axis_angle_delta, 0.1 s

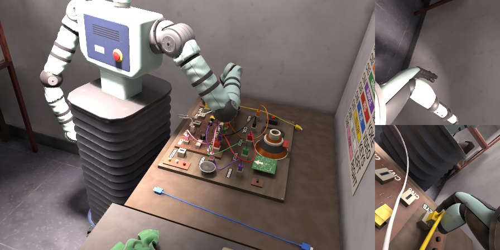R 282 -244 860, 0 0 -100, -23 97 0, 8, tips 12 24 105, 13 53 105, 5 37 55. L 52 304 710, 94 1 35, -27 -61 74, 81, tips 13 10 103, 18 -89 104, 3 -90 105. Base. Camera -846 -863 1613, 69 45 -56, 57 -82 4

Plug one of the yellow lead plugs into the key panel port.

right position: 0.0 -0.1 0.5; rotation: -0.11 0.99 -0.02 0.2; gripper: 2.0; thumb: 0.1 -0.8 0.0; index: -0.1 1.0 0.0; middle: 0.0 -0.1 0.3
left position: 0.0 0.0 0.0; rotation: 0.85 -0.52 -0.01 0.1; thumb: 0.0 0.0 0.0; index: 0.0 0.0 0.0; middle: 0.0 0.0 0.0
base: 0.0 0.0 0.0
